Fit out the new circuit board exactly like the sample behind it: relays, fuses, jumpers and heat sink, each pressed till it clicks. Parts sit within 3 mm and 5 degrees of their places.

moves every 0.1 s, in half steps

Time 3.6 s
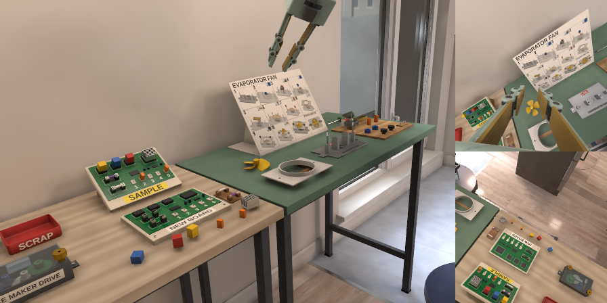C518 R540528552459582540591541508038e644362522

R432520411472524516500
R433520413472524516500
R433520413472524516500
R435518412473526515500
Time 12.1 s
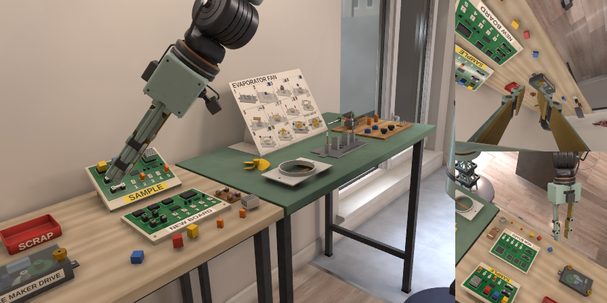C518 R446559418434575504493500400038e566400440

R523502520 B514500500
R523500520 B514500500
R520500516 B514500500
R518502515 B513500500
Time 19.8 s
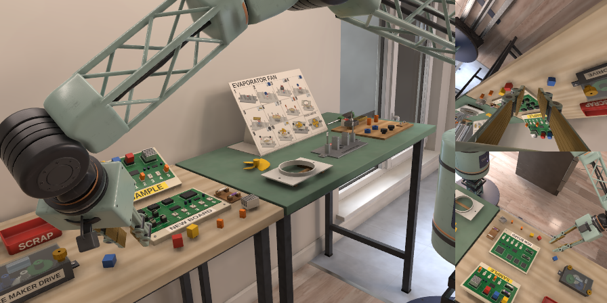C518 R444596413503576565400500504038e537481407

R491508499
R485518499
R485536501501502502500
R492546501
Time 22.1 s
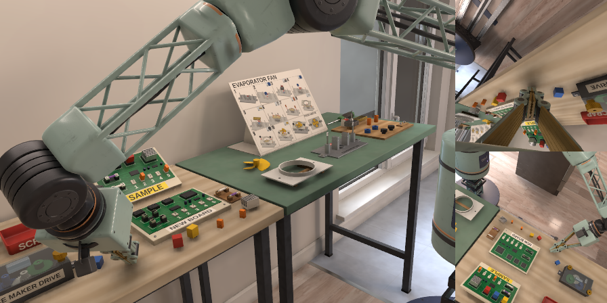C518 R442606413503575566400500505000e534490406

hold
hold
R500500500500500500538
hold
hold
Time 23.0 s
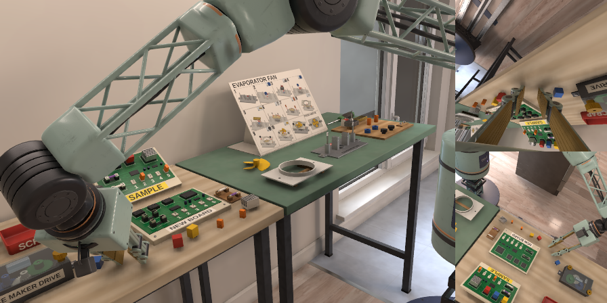C518 R442606413503575566400500505038e534490406

R500492500
R500480500
R500466500
R500460500
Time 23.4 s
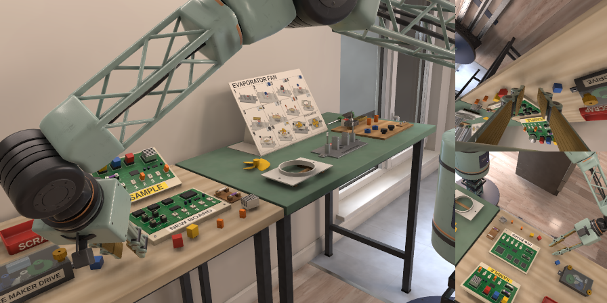C518 R442601413503575566400499505038e534488406

R500466500
R500478500
hold
hold
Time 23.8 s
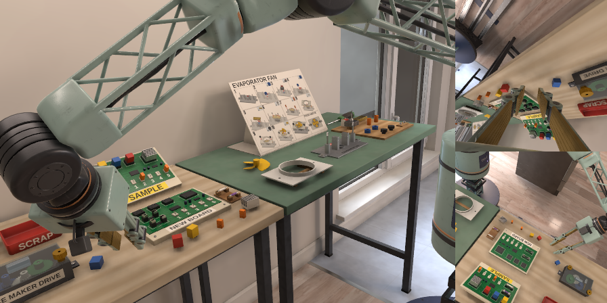C518 R442597413503576565400499505038e535485407

R500500500
hold
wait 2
R500486500
R503470501498500501500
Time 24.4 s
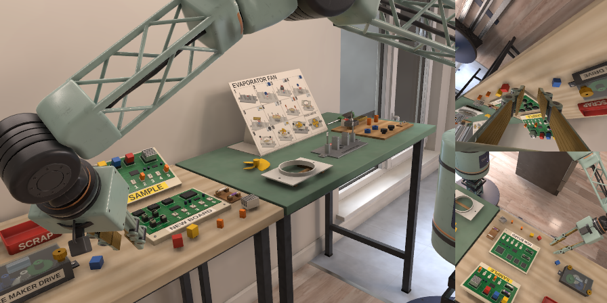C518 R442597413503575566400500505038e535485407

R508454506489504504500
R517452513477510508496
R528462522470514510500
R535476524466514511500
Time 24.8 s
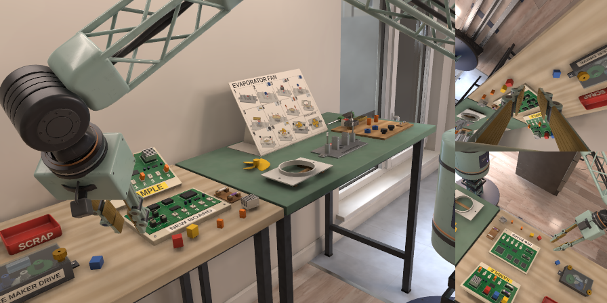C518 R445588416502583556401495510038e540467414

R536488526463514510500
R535492524461514511500
R531494523461516511500
R532496521461516511500
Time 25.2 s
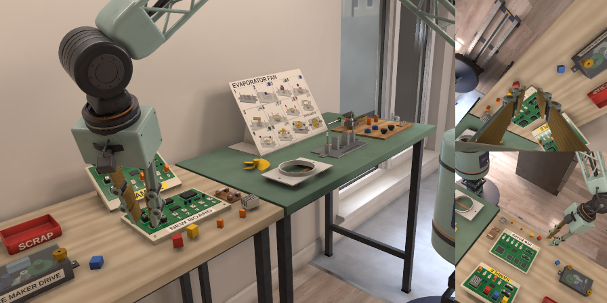C518 R452586421498594534403490521034e548446428

R529498524461514509500
R531500523461514509500
R528500522463514510500
R530500522463514510500
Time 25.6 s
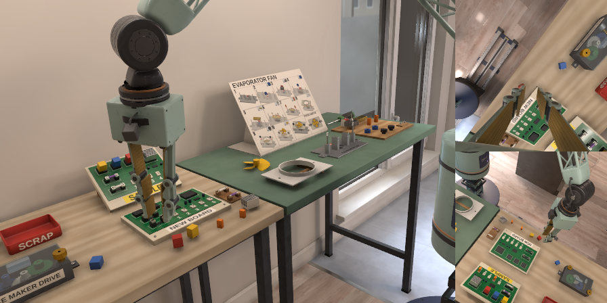C518 R459586425492599510406489534034e555431443

R530498522463514510500
R531498523463514510500
R530498522465512509500
R527500523467512509500
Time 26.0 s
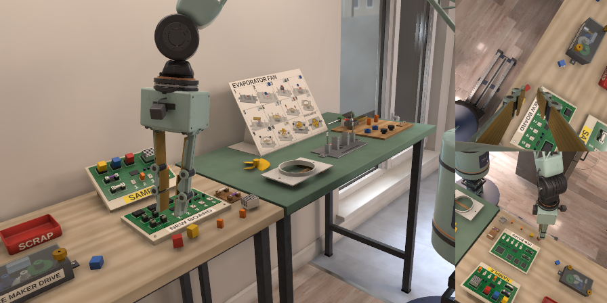C518 R464586429485598490411491544034e562421456

R524502522471510508500
R523502520473510507500
R523506518477508506500
R522508516478508505500
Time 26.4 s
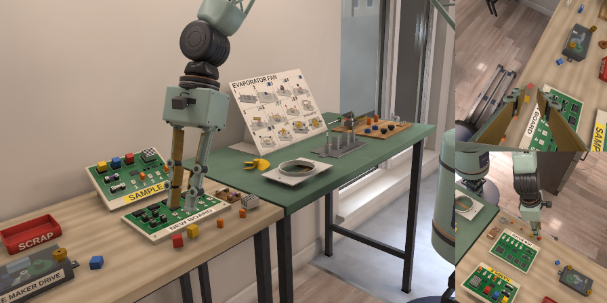C518 R470587434476593471415495553034e565417466

R518516511480506504500
R513520508480506504500
R504522507485506505500
R501520502489504504500
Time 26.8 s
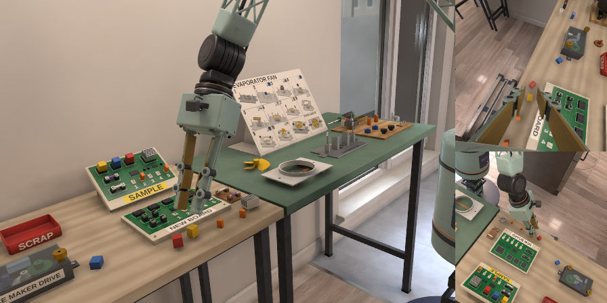C518 R473590436471587461418499558034e563418472

R500522500492502503500
R500522500
R500514500
hold
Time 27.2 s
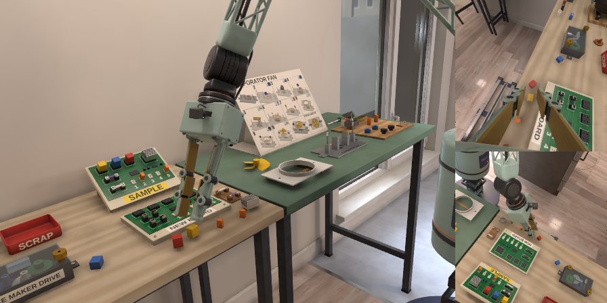C518 R473594436470586458419500558034e560421473

hold
R500500500
hold
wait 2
R499510498
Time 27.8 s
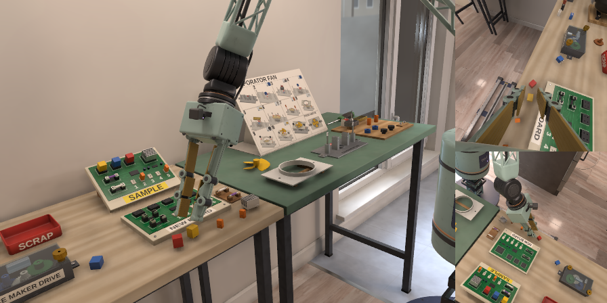C518 R473594436470586458419500558034e560421473

R499520498500502500500
R499532498
R500538500500502500500
R500534500
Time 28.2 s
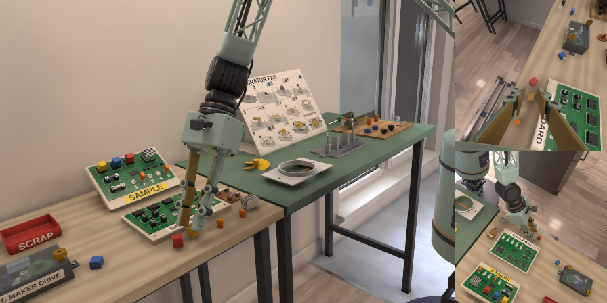C518 R473600436469586459419500559034e556425473

R500522500
R500508500
hold
R500502500
hold
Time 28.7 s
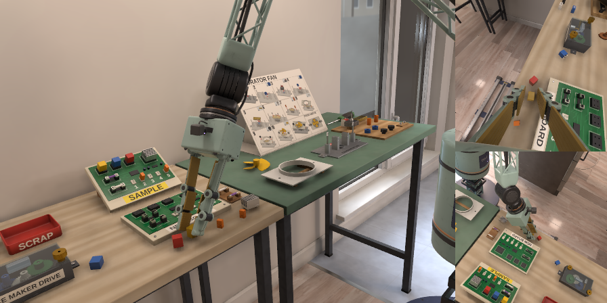C518 R473603436469586459420500559034e554427473

R500500500500500500466
R500500500
hold
hold
hold
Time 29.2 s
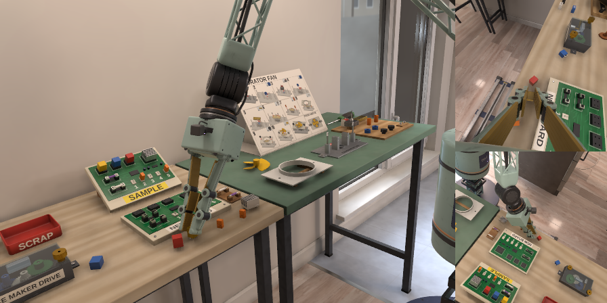C518 R473603436469586459420500559017e554427473

hold
hold
hold
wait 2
R500488500
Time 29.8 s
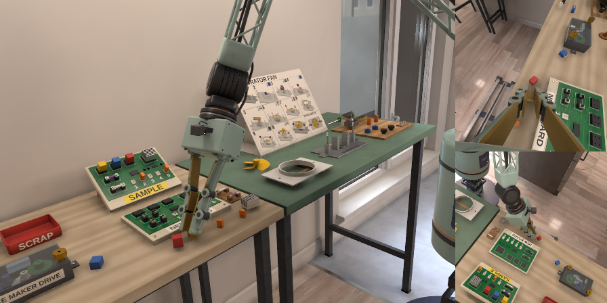C518 R473603436469586459420500559016e554427473

R498472501500502500500
R494446506502504499500
R482432515502506499500
R458436531499508498500
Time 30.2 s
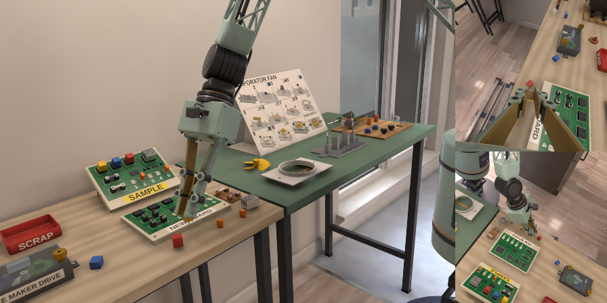C518 R471594437468586460421499562016e560421473

R434456547500512500500
R420480558498514501500
R415490560499516503500
R411496561499516503500
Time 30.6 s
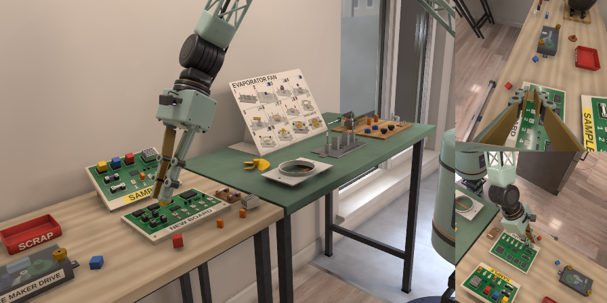C518 R453587450466586463428501569016e558423478

R415500560501514504500
R418506559501514504500
R425514552501512504500
R444530535501508504500
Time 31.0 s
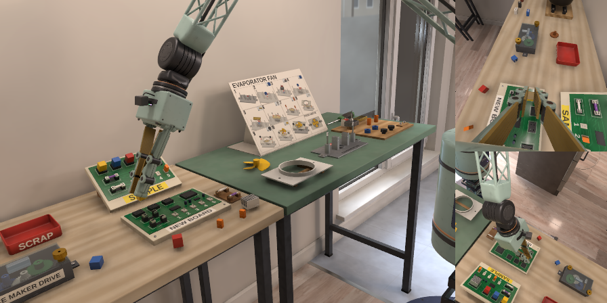C518 R437589461463587466434501575016e551430484

R468540519
R487538506
R498526501
R502514499
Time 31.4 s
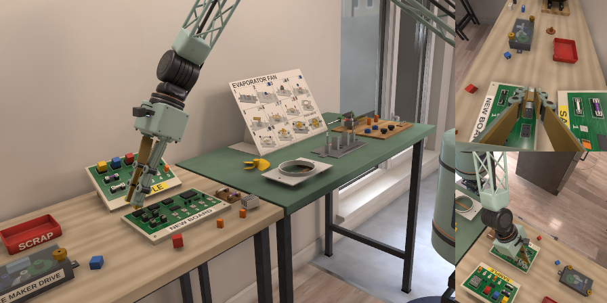C518 R435596463461586466435500576016e547436485

hold
hold
hold
hold
R499502498
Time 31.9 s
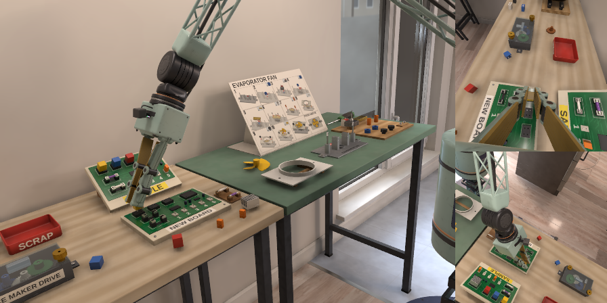C518 R435596463461586467434500576016e547436485

R499506498
R499510498
R500512500
R502518499
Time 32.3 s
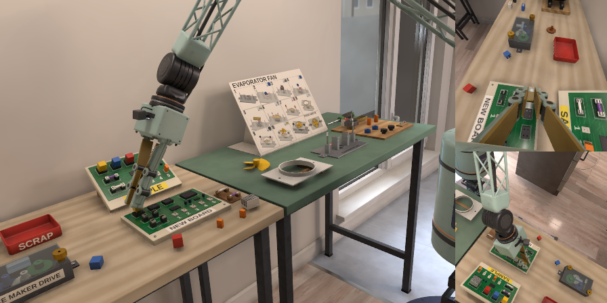C518 R435597463461586467434500575016e546437485

R502526499
R502534499
R502542499
R502542499
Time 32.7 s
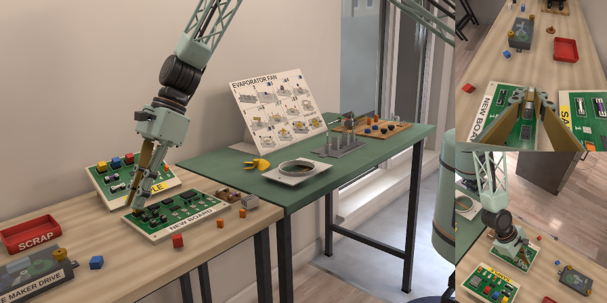C518 R435598463460585466434499575016e545437486

hold
hold
R502522499
R502510499
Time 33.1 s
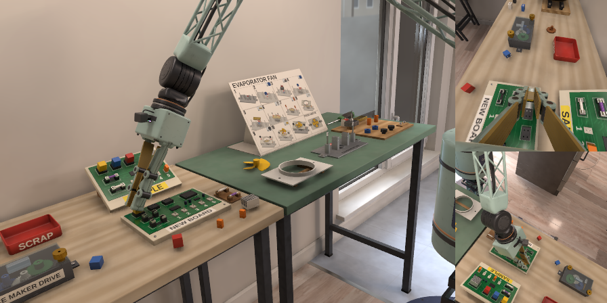C518 R435599463460585466434500575016e545438486

R502502499
R502496499
hold
hold
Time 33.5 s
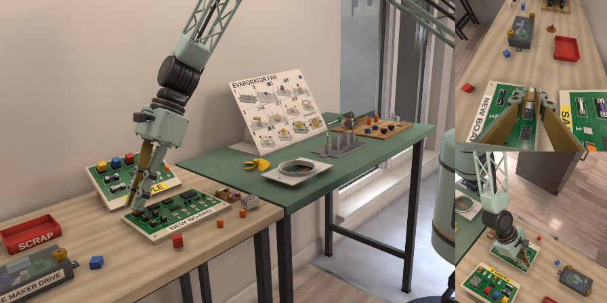C518 R435599463461586466434500576016e545438485

R502498499500500500510
R502500499
hold
hold
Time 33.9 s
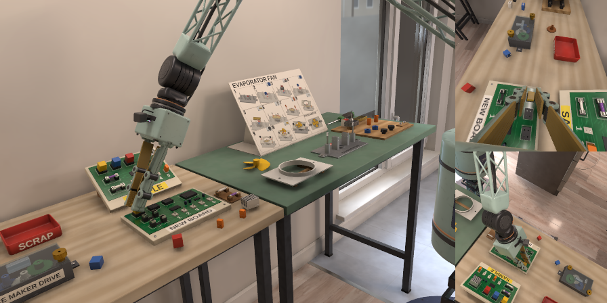C518 R435599462461586466434500575026e545437485

hold
hold
hold
R500486500
R500472500500502500500
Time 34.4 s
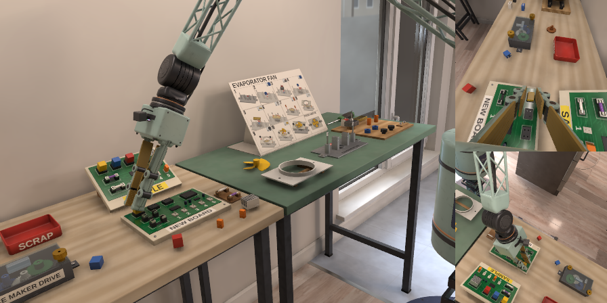C518 R435597462461586466435500576027e546437485

R503456497499512503500
R507454489497524503511
R515460480497534503500
R518472477498538501500
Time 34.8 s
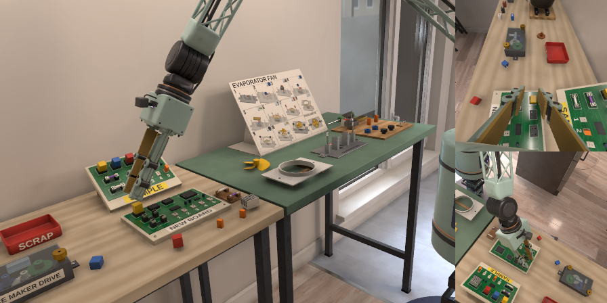C518 R436589460455584471447501585038e552429482

R523484473499538498500
R522488472499538498500
R524492471499538498500
R524496471501538497500
